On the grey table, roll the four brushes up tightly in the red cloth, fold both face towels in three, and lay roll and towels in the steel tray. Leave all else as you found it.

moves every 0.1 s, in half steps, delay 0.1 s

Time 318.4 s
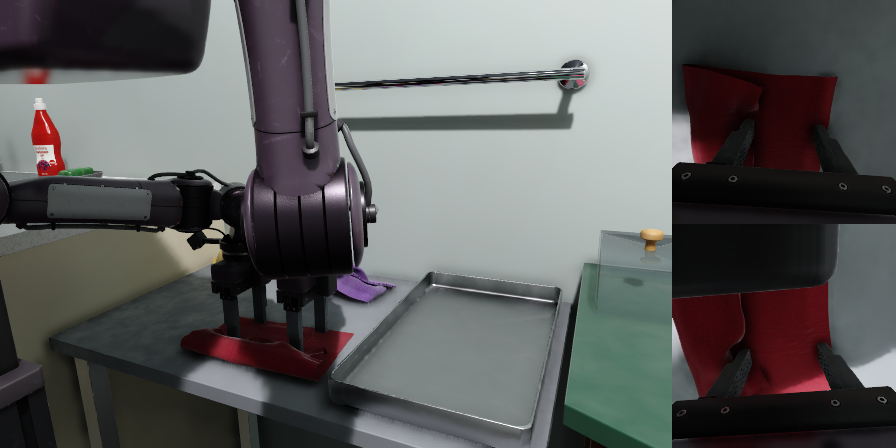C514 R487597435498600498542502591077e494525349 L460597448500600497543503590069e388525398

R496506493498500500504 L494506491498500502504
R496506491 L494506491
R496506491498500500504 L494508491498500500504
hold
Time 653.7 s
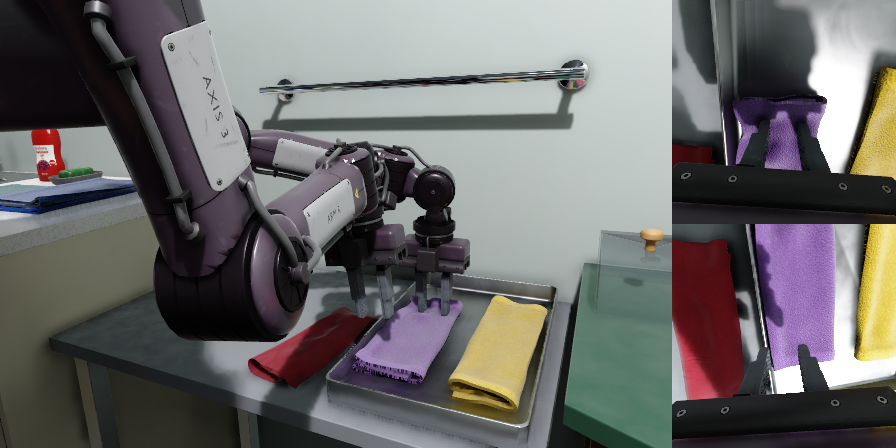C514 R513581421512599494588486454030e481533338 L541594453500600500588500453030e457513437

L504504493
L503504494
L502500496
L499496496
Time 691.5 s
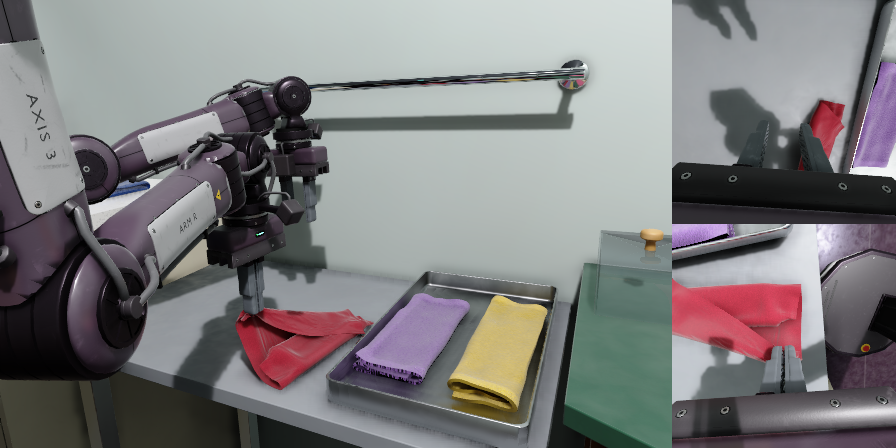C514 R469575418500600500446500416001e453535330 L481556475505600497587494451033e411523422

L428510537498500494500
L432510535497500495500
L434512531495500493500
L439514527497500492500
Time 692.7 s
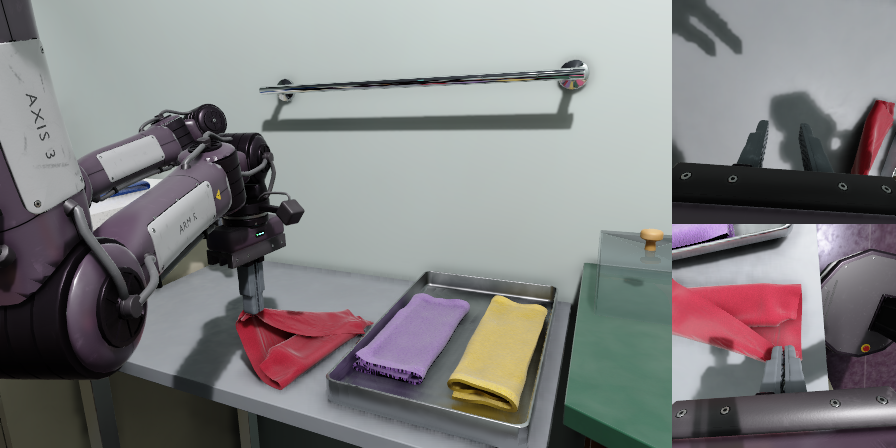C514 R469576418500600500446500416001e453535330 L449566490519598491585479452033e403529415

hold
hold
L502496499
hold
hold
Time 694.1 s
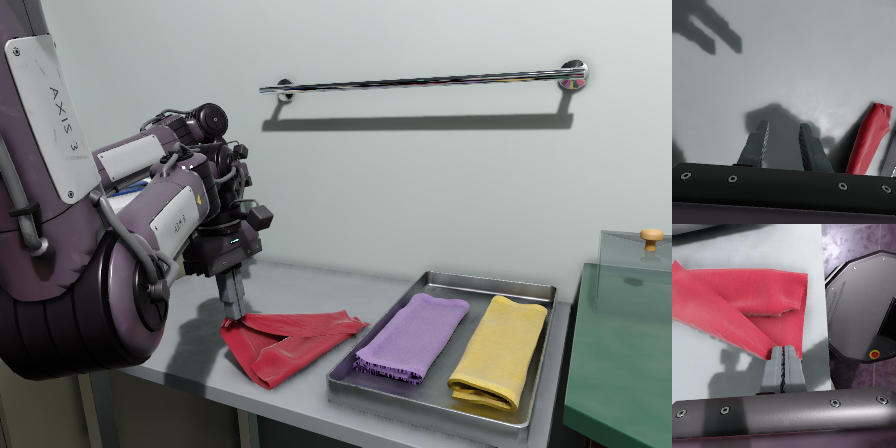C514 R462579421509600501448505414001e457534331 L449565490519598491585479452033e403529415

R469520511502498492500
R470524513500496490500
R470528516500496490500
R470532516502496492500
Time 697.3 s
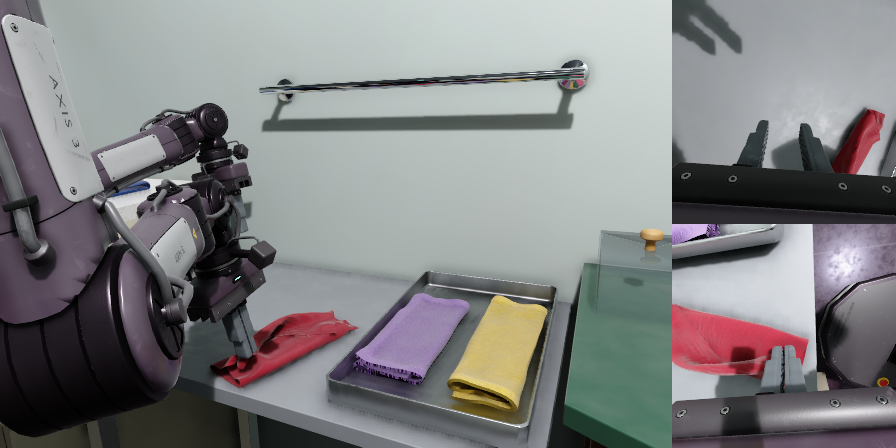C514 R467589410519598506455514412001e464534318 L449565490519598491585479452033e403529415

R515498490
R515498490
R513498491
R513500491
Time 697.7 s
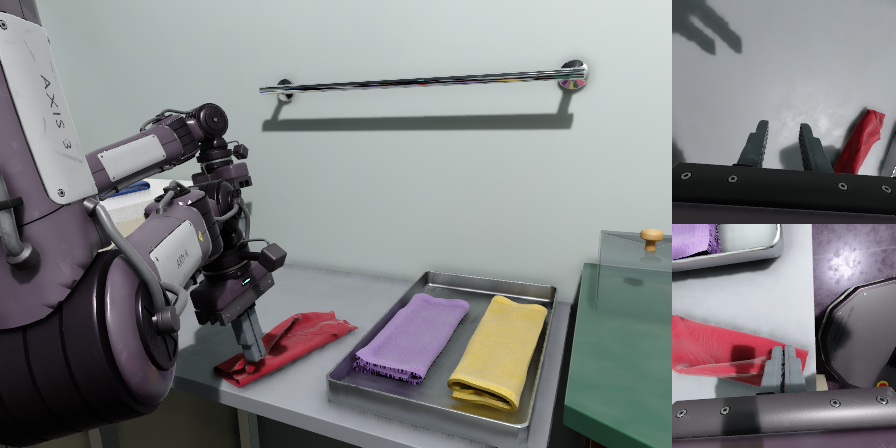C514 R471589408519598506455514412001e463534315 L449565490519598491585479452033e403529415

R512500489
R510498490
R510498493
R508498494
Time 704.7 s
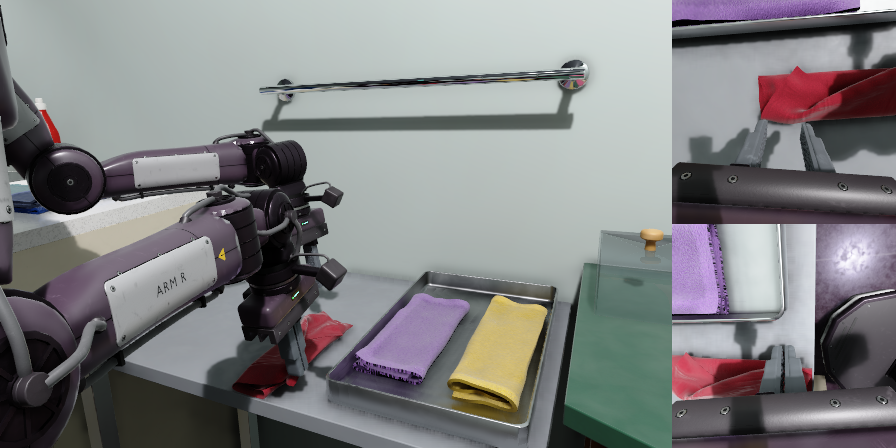C514 R486589400514598513458517411001e452535306 L487581449516599493441503419036e405525426

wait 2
L499498498
L505504489499498503500
L511510478501494504500
L514514474501492504500
L512514475501490504500e506492513
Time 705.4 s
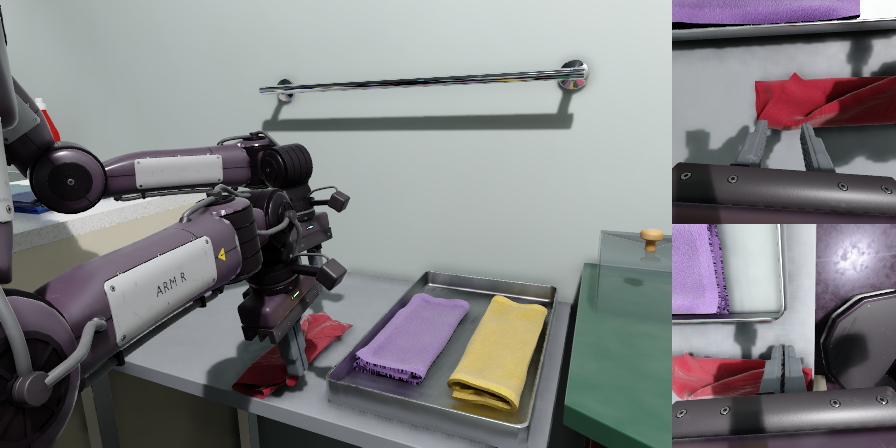C514 R486589400514598513458517411001e452535306 L488582447514599493443502418036e406525425

L510512479501490504500e508490516
L508512483501492504500e508492512
L507514486501492504500e508492509
L507512488499492503500e508492509
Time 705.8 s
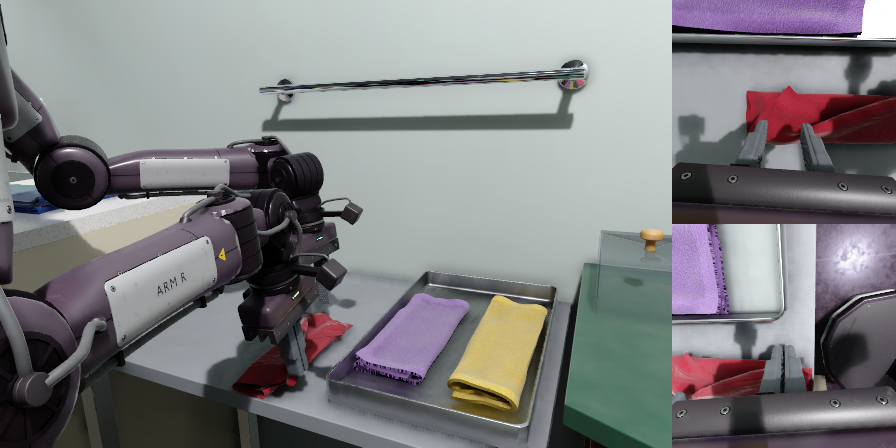C514 R486589400514598513458517411001e452535306 L491586442510599495449501414036e407524427

L503512491e505492511
L503512493500498500500e503492512
L501512494e503494512
L501510494e503494512
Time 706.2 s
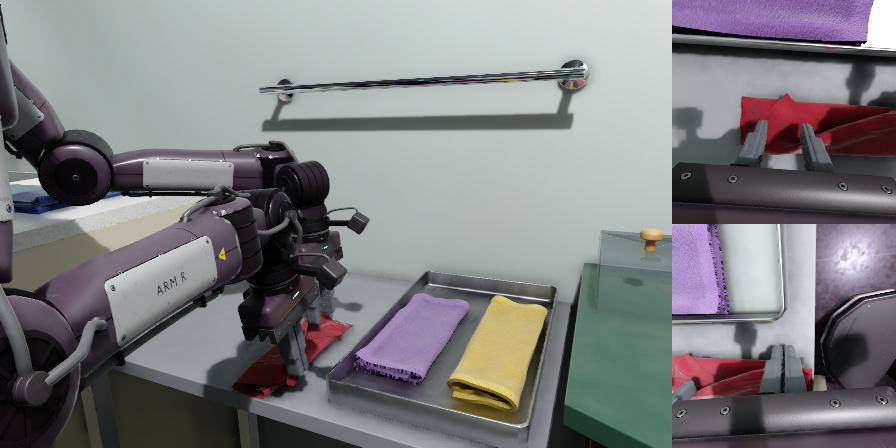C514 R486589400514598513458518411001e452534306 L493589440509599495452500412036e408522429

L499510496e503492512
L501510497e505492511
L499506498
hold
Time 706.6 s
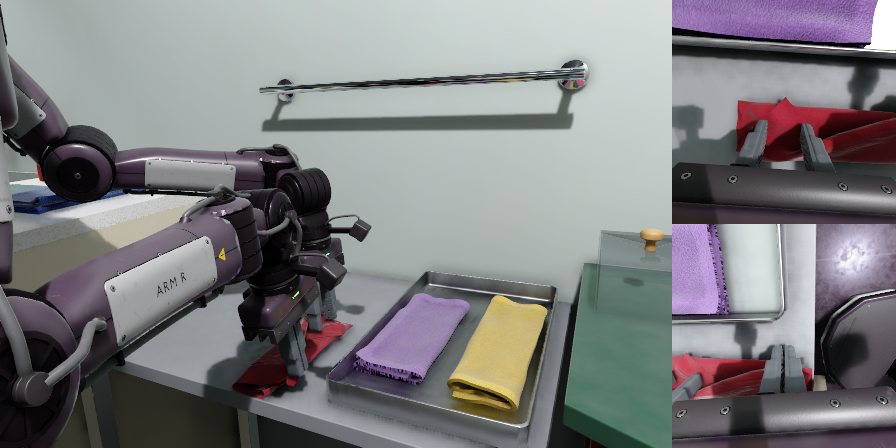C514 R486589400514598513458517411001e452534306 L493592439509599495452500412036e408521431

hold
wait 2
L499500498
L499502498
L499502498e505492511
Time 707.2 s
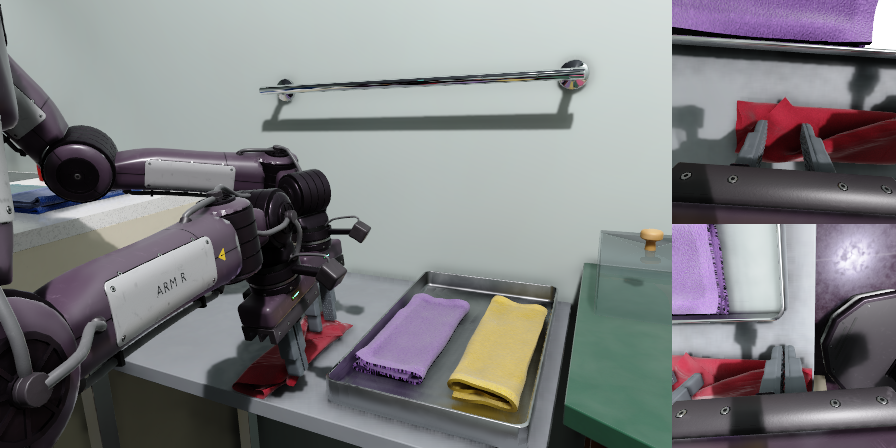C514 R486589400514598513458517411001e452535306 L493592439509599495452500412036e408521431

L499502498e507488514
L498502501e506490513
L497502499e504492509
L497504499e506492508
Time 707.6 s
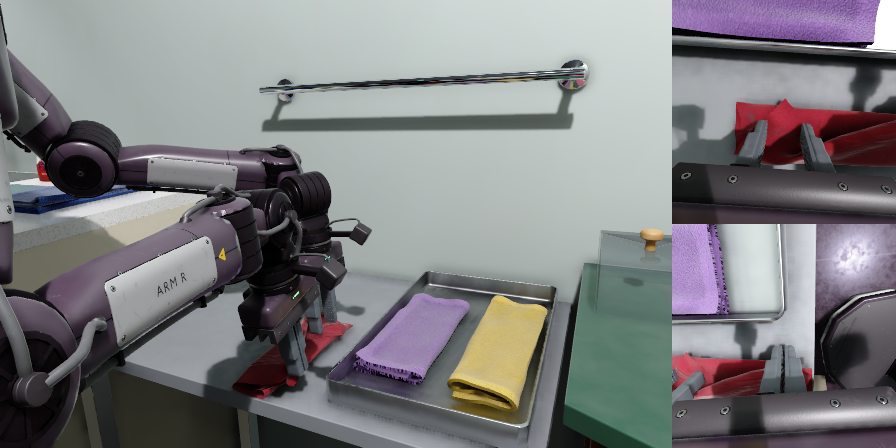C514 R486589400514598513458517411001e452535306 L493593439509599495452500412036e409520433

L497502499500500500497e506492508
L497502499500500500496e505494507
L497502499500500500508
hold
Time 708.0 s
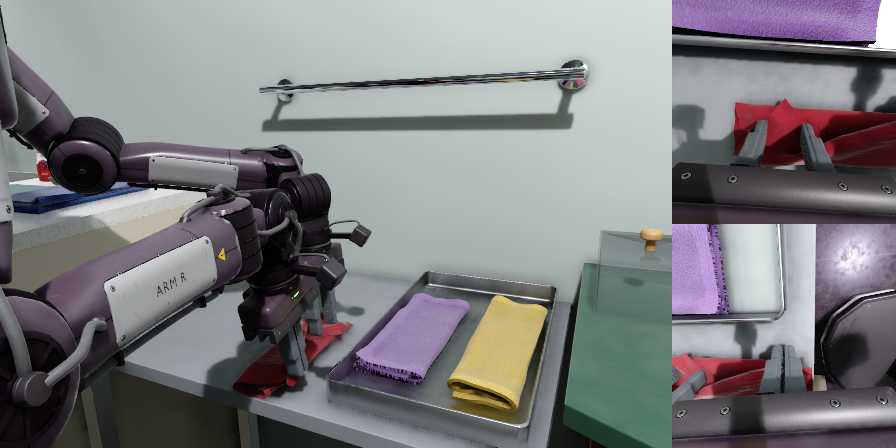C514 R486589400514598513458518411001e452534306 L493594439509599495452500412033e409519435

hold
hold
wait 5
L499502498
L499502498500500500497
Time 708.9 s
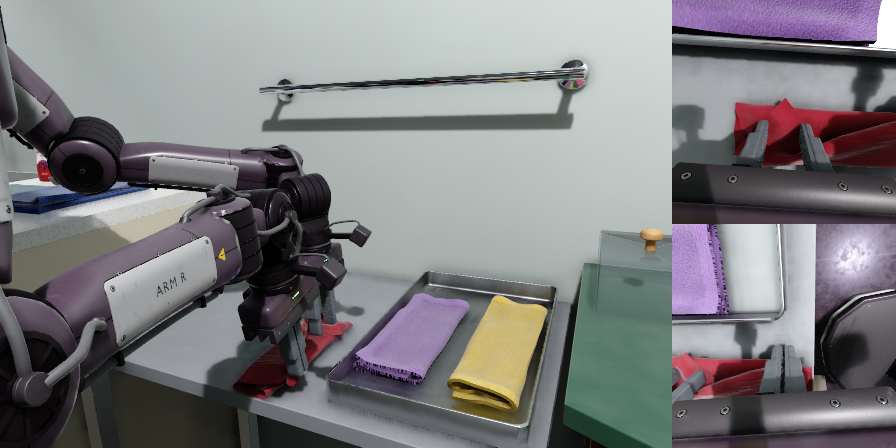C514 R486589400514598513458518411001e452534306 L493594439509599495452500412034e409519435

hold
L497504499500500500497
L497502499500500500497
L496502498500500500497
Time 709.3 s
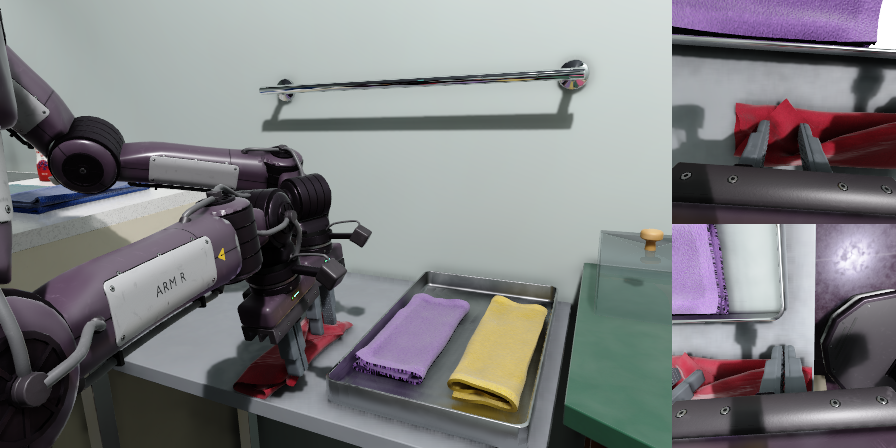C514 R486589400514598513458518411001e452534306 L493594439509599495452500412031e409518435

hold
L496504498500500500497
L496504498500500500497
hold
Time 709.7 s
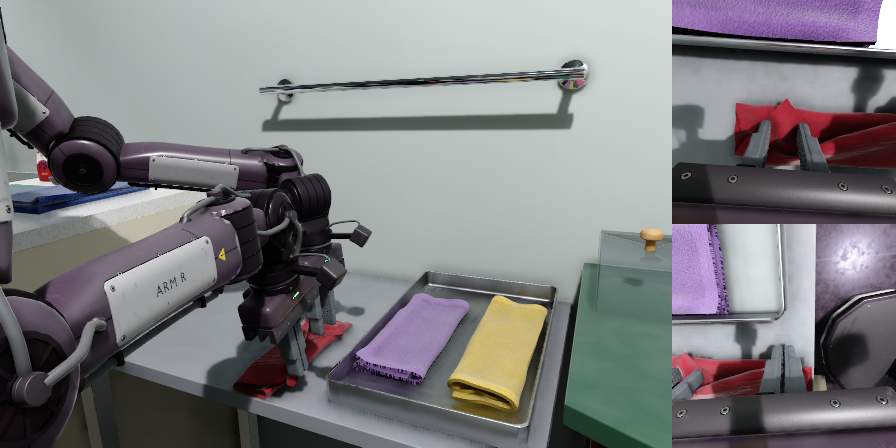C514 R486589400514598513458517411001e452534306 L493594439509599495452500412029e409519435

L497502499500500500497
hold
L497504499500500500497
hold
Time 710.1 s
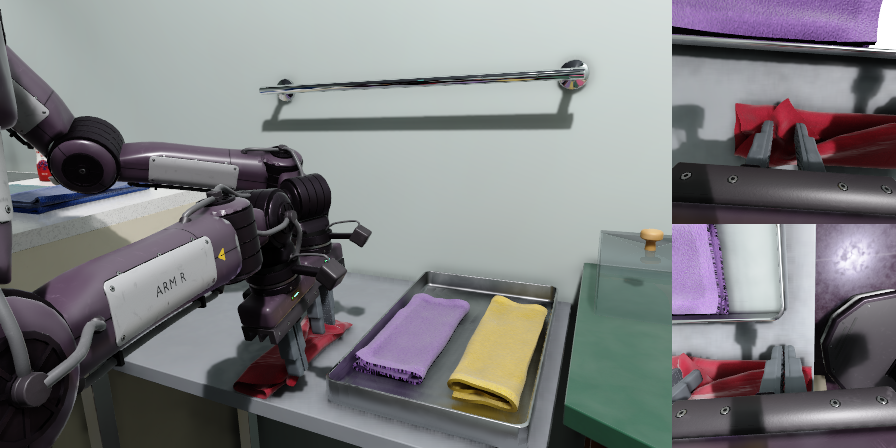C514 R486589400514598513458518411001e452534306 L493594439509599495452500412023e409519435

L496502498500500500497
hold
L497504499500500500497
hold
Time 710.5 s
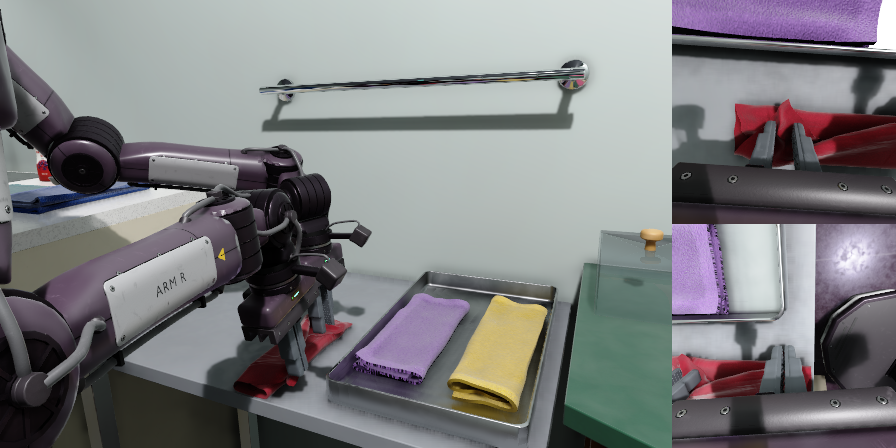C514 R486589400514598513458518411001e452534306 L493594439510599495452500412018e409519435

L496504498500500500497
L496502498
L497502499500502500497
L497504499
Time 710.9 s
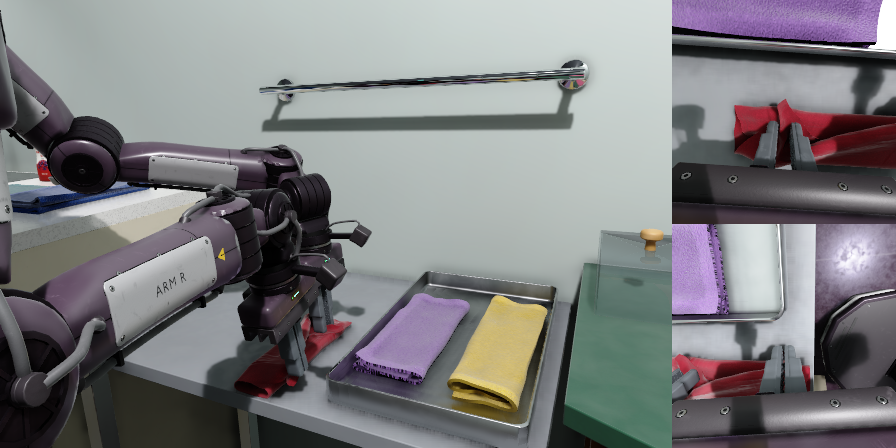C514 R486589400514598513458518411001e452534306 L493594439510599495452500412013e409519435

L496504498500500500497
hold
L497504499500500500497
hold
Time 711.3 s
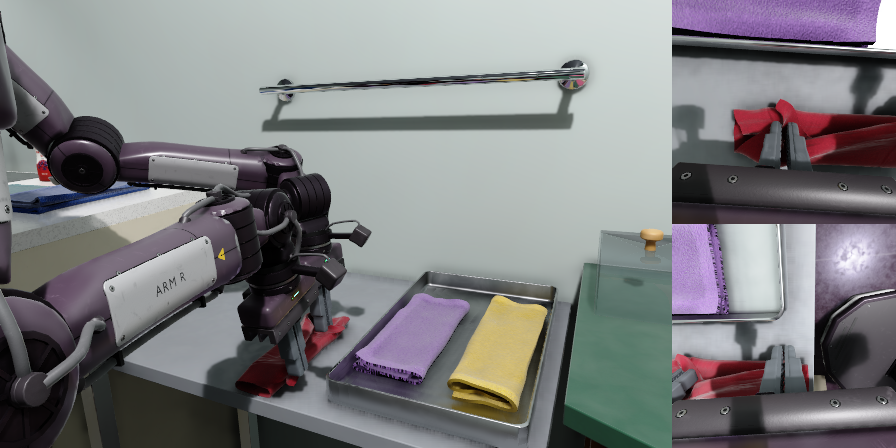C514 R486589400514598513458518411001e452534306 L493594439510599495452500412006e409519435

L497502499
hold
L497504499
L497504499500500500506
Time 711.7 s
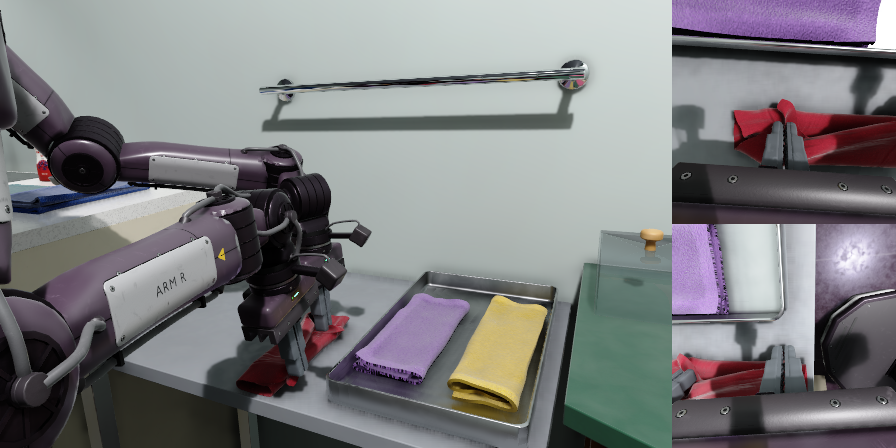C514 R486589400514598513458518411001e452534306 L493594439510599495452500412002e409519435

hold
L497502499
hold
hold
L497504499
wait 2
L497502499
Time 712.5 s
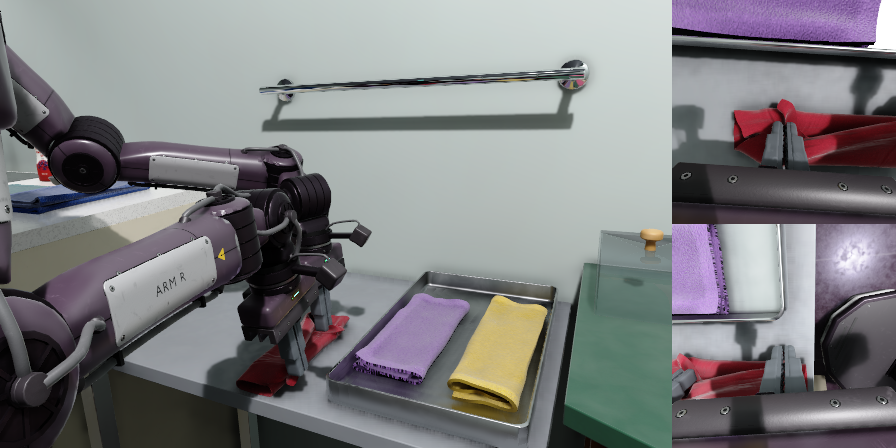C514 R486589400514598513458518411001e452534306 L493594439510599495452500412002e409518435

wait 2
L497498499
L497494499
L500492500
L500490500
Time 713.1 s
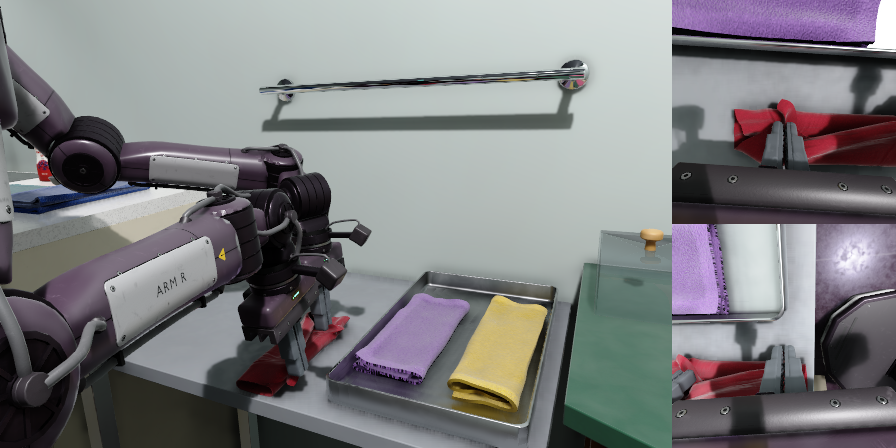C514 R486589400514598513458518411001e452535306 L493593439509599495452500412002e409519435

L500488500
L500488500
hold
hold
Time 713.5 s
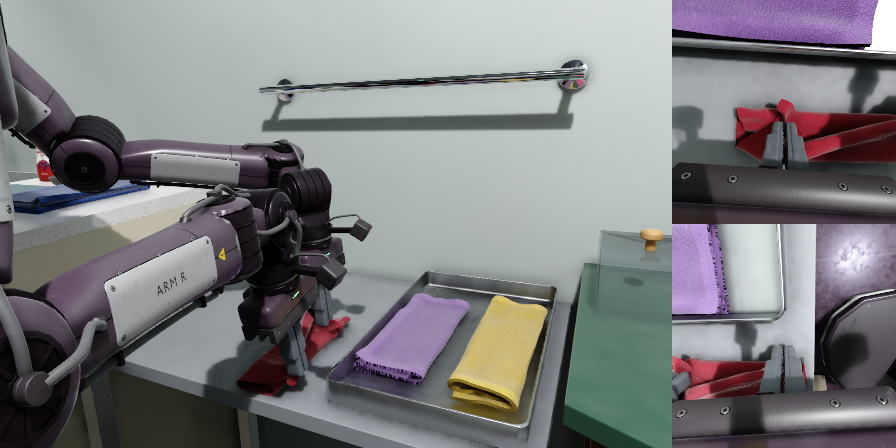C514 R486589400514598513458518411001e452534306 L493591440510599495452500412002e410518435

hold
R503498505 L503498505
R508498512 L507498510
R510498515 L509498513
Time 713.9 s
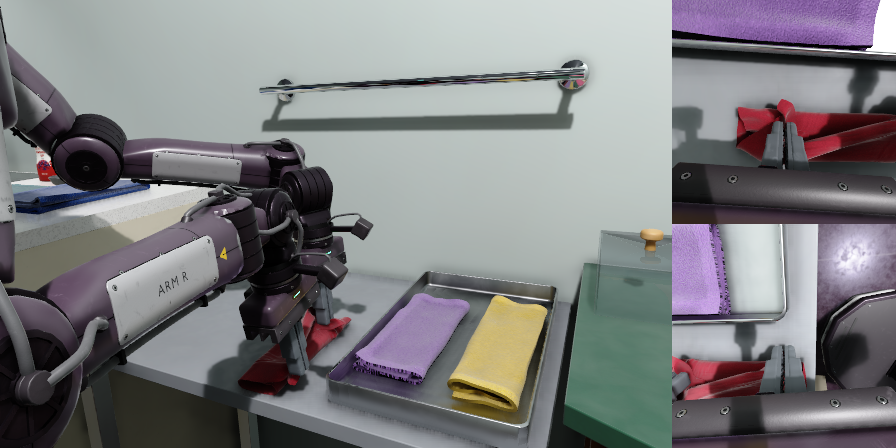C514 R486589401514598513458518411001e452535307 L494591440509599495452500412002e410518436

R507498514 L507498514
R506498513 L507496514
R506498513 L509496513
R509498513 L508498512
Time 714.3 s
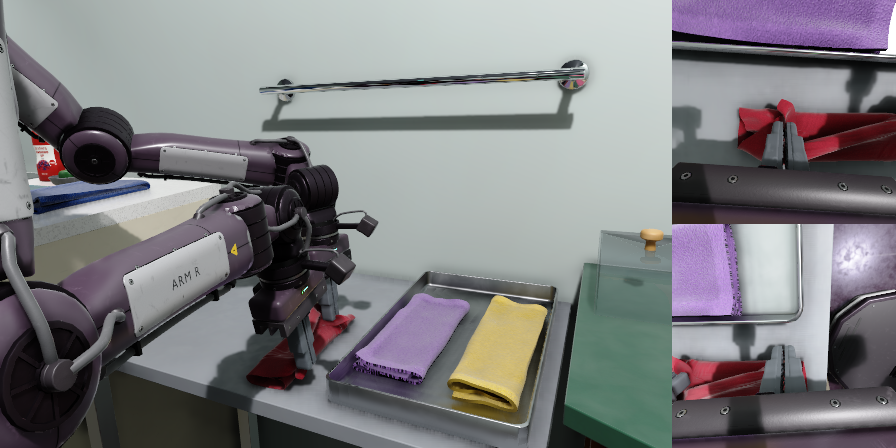C514 R488589404514598513458517411001e453535310 L496591443509599495452500412002e413515437

R509498513 L506498513e518478512
R507498514 L507498514e520474515
R507498514 L508498516e520476511
R508498512 L506498513e519480506
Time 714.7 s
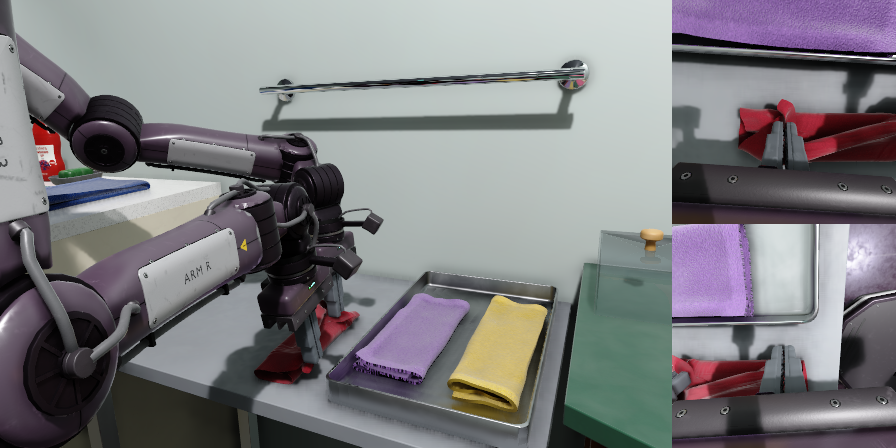C514 R490589407514598513458517411001e454535314 L499591447509599495452500412002e416511439

R509496513 L506496513e521480505
R509498513 L506496513e519478504
R508498512 L506496513e521476503
R509498513 L508496512e523476501
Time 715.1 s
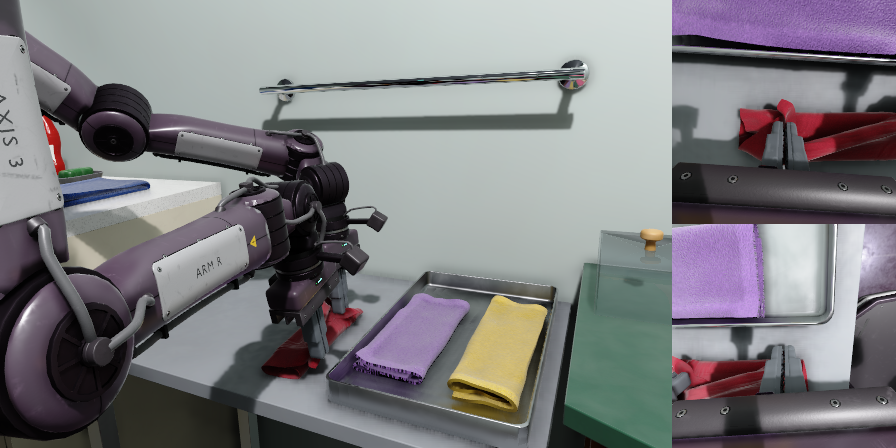C514 R493589410514598513458517411001e455536317 L501591450509599494452500412002e419508440

R508498512 L508498512e523478499
R503498508
R499498503 L498496501
hold
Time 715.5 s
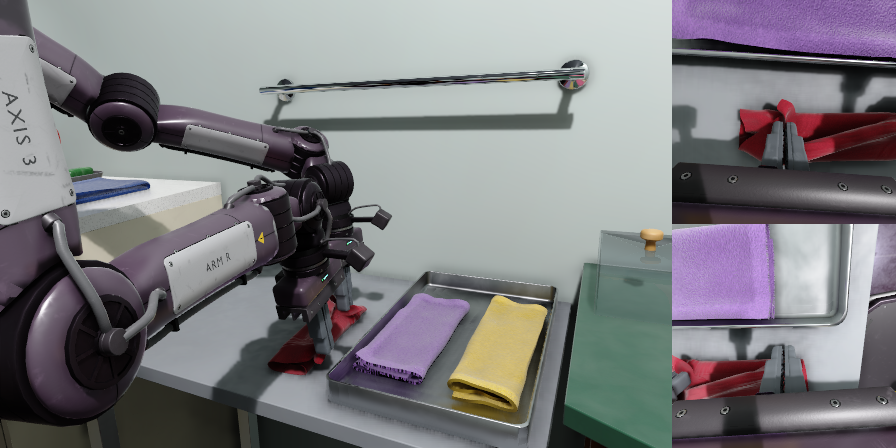C514 R494589413514598513458517411001e455535320 L502591452509599495452500412002e422504441

hold
hold
L497498499500500500510
hold
hold
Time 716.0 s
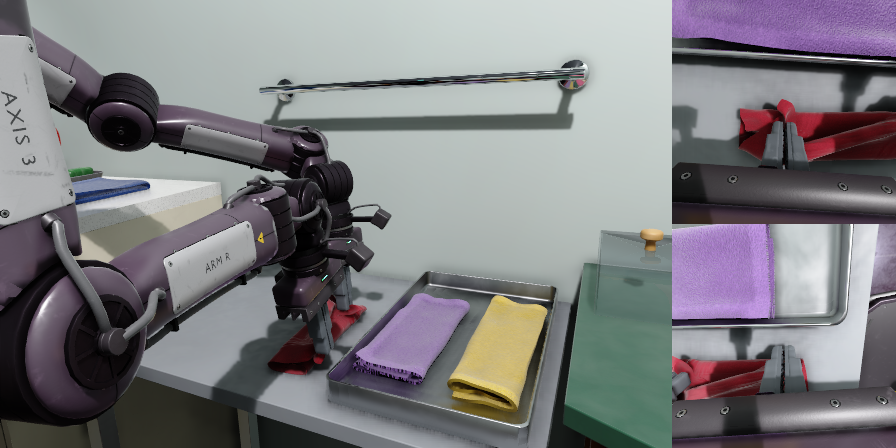C514 R494589413514598513458517411001e455535320 L502591452509599495452500412002e422504441

hold
hold
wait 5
L499498498501500497520
L499498498501498494500
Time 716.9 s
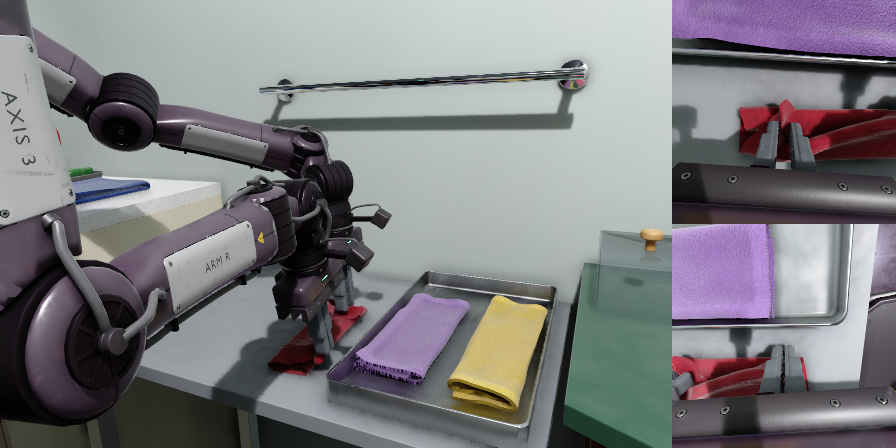C514 R494589413514598513458517411001e455535320 L502591452509599495452500412012e422504441

L496498498501498494500
L498498497501498494500
L499498498500500493500
L501496497500500493500
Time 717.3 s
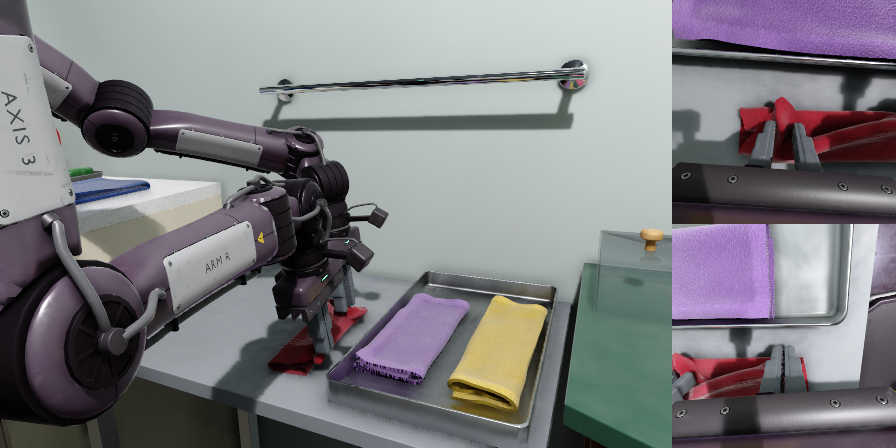C514 R494589413514598513458517411001e455535320 L502590452513599495453502412019e419507442

L502498496
L507498495
L512498492502500499500
L515498490
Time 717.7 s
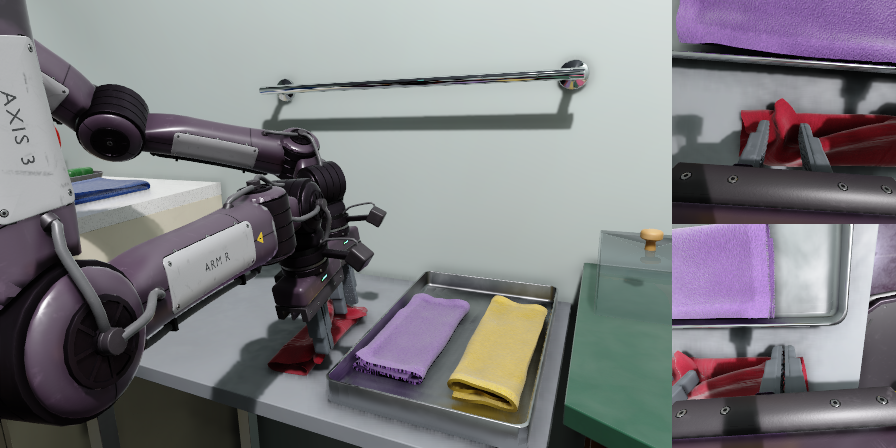C514 R494589413514598513458517411001e455535320 L503590452516599495453504412032e417508442

L514500488e527480494
L513498491e529476492
L511498495e523482491
L507500493
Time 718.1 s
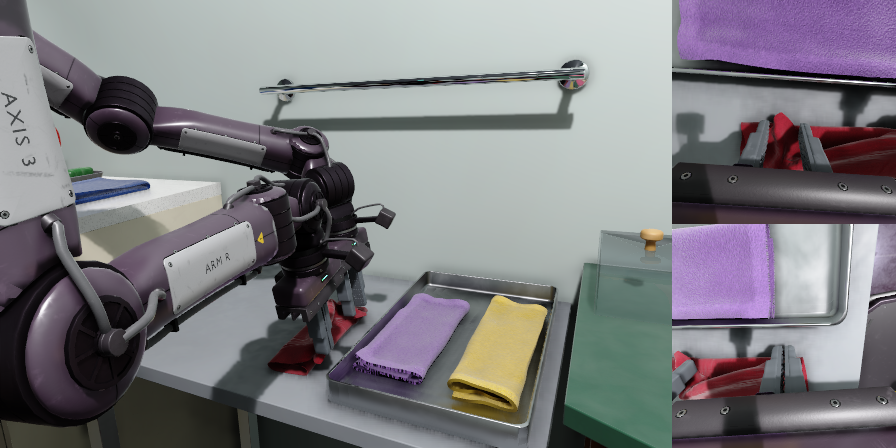C514 R494589413514598513458517411001e455535320 L507591450517599496453505412032e421505441

L502502496
L501502497
L498504497
L498506497
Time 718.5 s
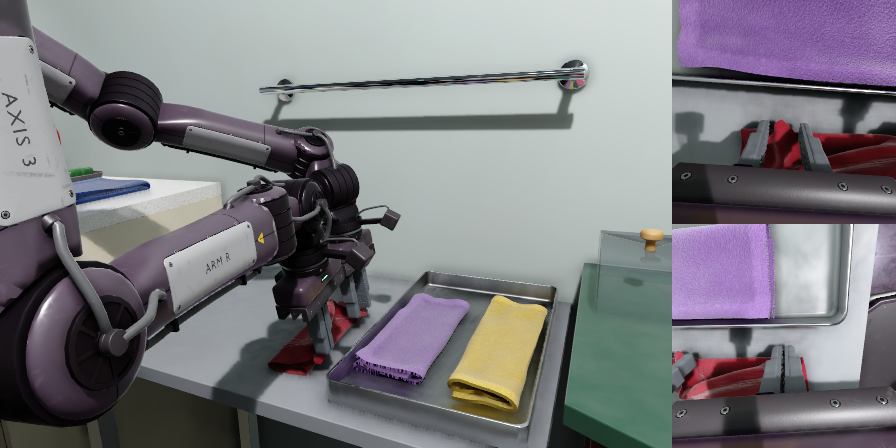C514 R494589413514598513458517411001e456536320 L509591449517599496453504412032e424504440

hold
hold
hold
hold
hold
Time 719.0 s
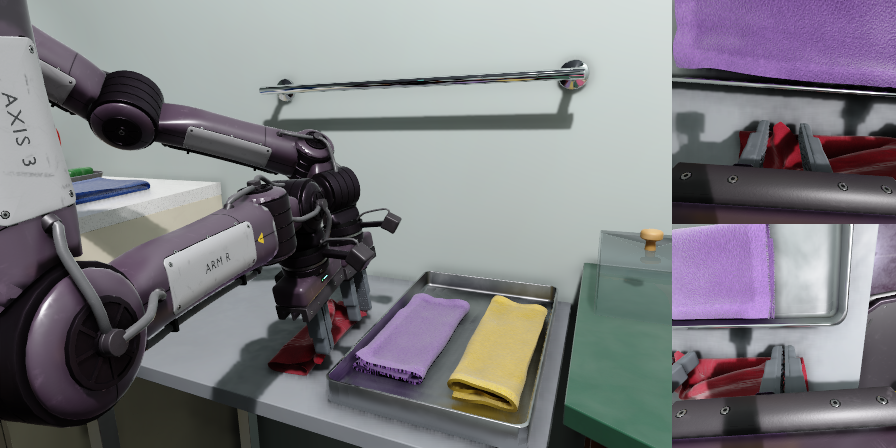C514 R494589413514598513458517411001e455536320 L509592449517598496453504412032e424503439

hold
L494498499
hold
L496498498
hold
